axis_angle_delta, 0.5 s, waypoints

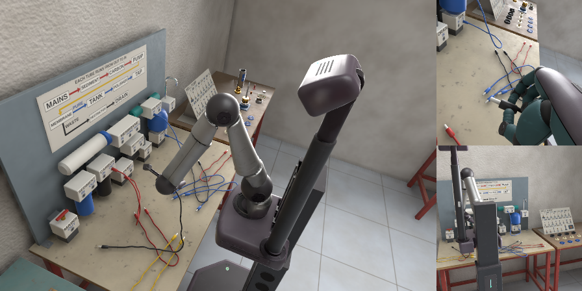R 421 -2 242, 32 -12 -94, -13 -99 8, 1, tips 18 36 105, 18 57 108, 6 46 62, -10 43 56, -22 42 51. Base. Camera 44 754 1161, 19 -76 -62, -93 -35 14

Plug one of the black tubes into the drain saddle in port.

position: -5.4 -15.8 2.7; rotation: 0.09 0.98 0.20 9.2; gripper: 0.0; thumb: 0.4 2.3 -1.6; index: 0.8 -2.9 -2.7; middle: 0.0 0.0 0.0; ring: 0.0 0.0 -0.1; little: 0.0 0.0 0.0
base: 0.0 0.0 0.0
